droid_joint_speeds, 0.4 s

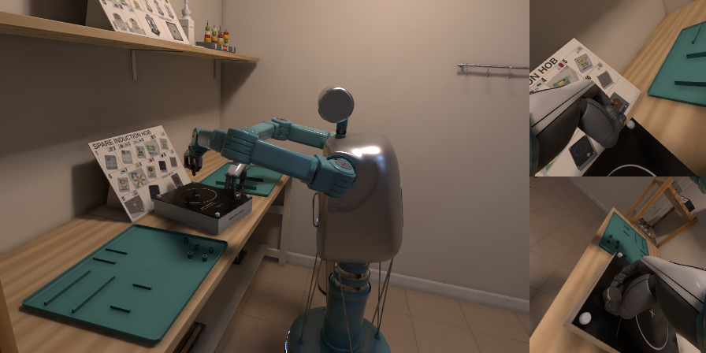R joints 113 2 -90 89 91 -54 13, 454 160 92, 0 0 -100, 23 97 0, 24, tips 15 26 124, 24 66 125, 6 66 125. L joints 123 25 -113 76 100 -38 26, 680 68 108, 5 -17 -98, -88 47 -12, 0, tips 21 -44 80, 17 -47 124, 6 -44 75. Torso joints 195. Base. Camera 57 1163 529, 26 -91 -32, -95 -30 6

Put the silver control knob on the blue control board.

[-0.02, 0.00, -0.06, 0.00, -0.02, 0.06, 0.01, 0.90, 0.000, 0.000, 0.000, 0.000, 0.000, 0.000, 0.000, 0.000, 0.000, 0.00, 0.00, 0.00, -0.01, 0.00, 0.00, -0.01, 1.00, 0.000, 0.000, 0.000, 0.000, 0.000, 0.000, 0.000, 0.000, 0.000, 0.000, 0.000, 0.000, 0.000]
